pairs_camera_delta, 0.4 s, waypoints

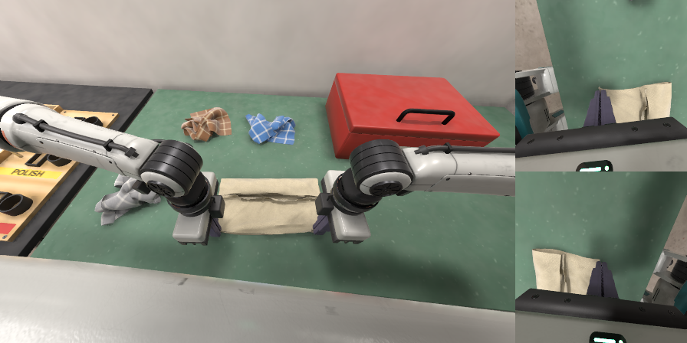R 155 144 455, -3 58 82, -4 82 -58, 2. L -106 148 453, 3 59 81, 3 -81 59, 2. Base. Head 6 54. Camera 1268, 0 -58 -81

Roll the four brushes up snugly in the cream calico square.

R: position x=+1 y=-10 z=-10 rotation rx=-1.4 ry=-0.7 rz=-0.1 grip=-1 | L: position x=+0 y=-11 z=-10 rotation rx=-0.9 ry=+0.1 rz=-0.6 grip=-2 | base forward=+0 left=+0 turn_left=+0.0
